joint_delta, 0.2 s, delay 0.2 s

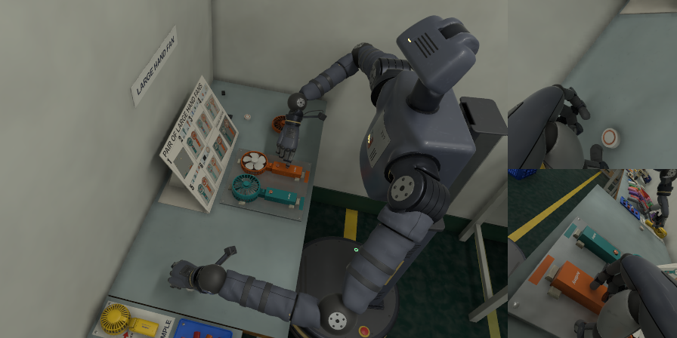R joints -1 69 -35 117 95 -44 -65, 321 -231 46, 1 11 -99, 16 98 11, 30, tips 15 16 124, 15 78 126, 6 44 74, -10 40 66, -21 39 59. L joints 31 40 -32 76 60 -52 -20, 610 298 46, 3 -1 -100, -86 50 -3, 23, tips 17 -20 106, 16 -73 108, 6 -44 74, -10 -40 66, -22 -39 60. Torso joints 750. Base. Camera 439 779 1169, 1 -64 -76, -100 -8 6

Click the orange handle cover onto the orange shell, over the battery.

R508497493504473493526503t500499500i500505501m500500500r500500499l501500500 L501499500498500500499501t500500500i500500500m500500500r500500500l500500500
